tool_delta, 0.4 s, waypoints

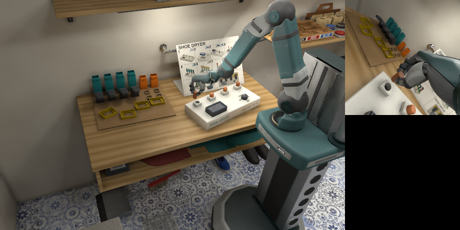R 134 814 1226, -13 98 13, -72 -18 67, 14, tips 15 33 124, 24 62 125, 6 62 125. Base. Camera 1751, 1 62 78, 100 -1 0

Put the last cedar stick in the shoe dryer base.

R500480508501500500486t501513496i498493498m500493497 B500500500
